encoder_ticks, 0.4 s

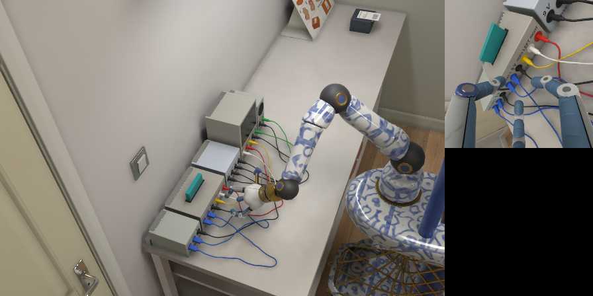R joints -3 46 52 110 68 -59 120, 578 300 940, 78 2 -63, -63 -1 -78, 49, tips 0 -33 147, 27 16 146, -28 16 147. Torso joints 513. Base. Camera 68 1230 2287, 35 -61 -71, -90 -43 -8
2017,2572,2644,3304,2820,1372,3416,49,0,-33,147,27,16,146,-28,16,147,513,0,0,2048

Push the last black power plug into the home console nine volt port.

1988,2449,2687,3448,2816,1267,3545,57,0,-37,147,31,19,146,-32,19,146,513,0,0,2048
